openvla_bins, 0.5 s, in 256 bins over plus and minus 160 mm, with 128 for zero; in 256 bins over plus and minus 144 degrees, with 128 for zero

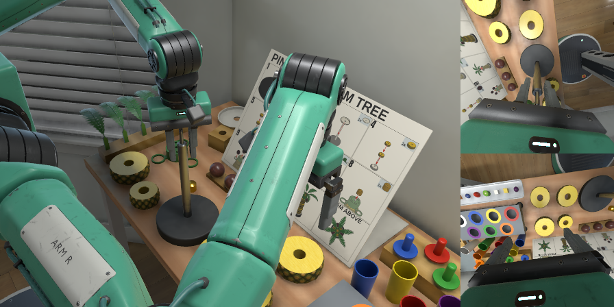R 104 73 694, -1 79 61, -65 -47 60, 110. L -94 -2 862, -1 79 62, -97 14 -19, 29. Camera 727, 0 -79 -61

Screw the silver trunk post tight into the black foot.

128 128 128 128 128 128 255 128 128 128 128 137 135 19
